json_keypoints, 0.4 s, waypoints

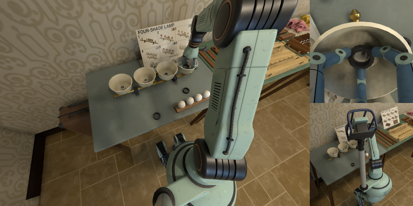R 480 -229 112, -1 1 -100, -75 66 1, 42, tips 0 -29 146, 25 14 146, -25 15 146. Base. Head -22 62. Camera 37 186 625, 44 -18 -88, -38 -93 0
{"arm": {"points": [480.6, -230.0, 231.7, 502.9, -249.3, 111.4, 456.6, -208.9, 112.1], "thumb": [0.0, -29.1, 145.9], "index": [24.8, 14.2, 145.7], "middle": [-24.6, 14.6, 145.8]}, "base": [0.0, 0.0, 0.000], "head": [-0.385, 1.080]}

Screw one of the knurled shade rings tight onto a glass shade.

{"arm": {"points": [479.8, -230.3, 228.3, 483.3, -252.1, 108.1, 476.6, -206.1, 108.5], "thumb": [0.0, -16.7, 141.0], "index": [8.1, 4.9, 138.5], "middle": [-8.0, 5.1, 138.5]}, "base": [0.2, 0.3, 0.000]}
